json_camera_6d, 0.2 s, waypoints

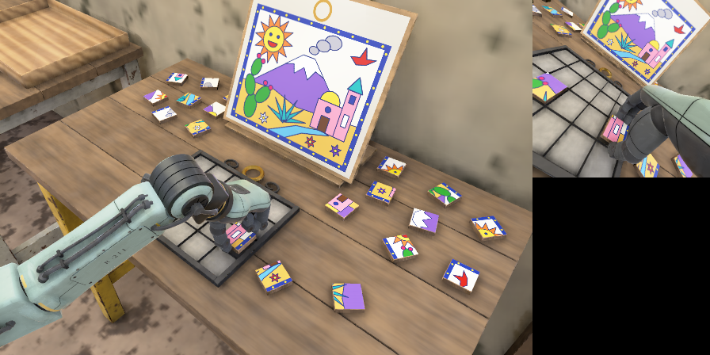R -53 108 824, 0 73 68, 64 -52 57, 48, tips 19 22 149, 31 89 150, 8 89 150, -13 52 68. Base. Camera 674, 0 -73 -68
{"arm": {"position": [-0.053, 0.108, 0.824], "rotation": [-0.771, -0.433, 0.467, 0.637, -0.523, 0.567], "gripper": 0.048, "thumb": [0.019, 0.022, 0.149], "index": [0.031, 0.089, 0.150], "middle": [0.008, 0.089, 0.150], "ring": [-0.013, 0.052, 0.068]}, "base": [0.000, 0.000, 0.000]}

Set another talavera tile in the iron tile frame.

{"arm": {"position": [-0.054, 0.113, 0.828], "rotation": [-0.771, -0.433, 0.467, 0.637, -0.524, 0.565], "gripper": 0.049, "thumb": [0.020, 0.021, 0.149], "index": [0.031, 0.090, 0.150], "middle": [0.008, 0.089, 0.150], "ring": [-0.013, 0.051, 0.068]}, "base": [0.000, 0.000, 0.000]}
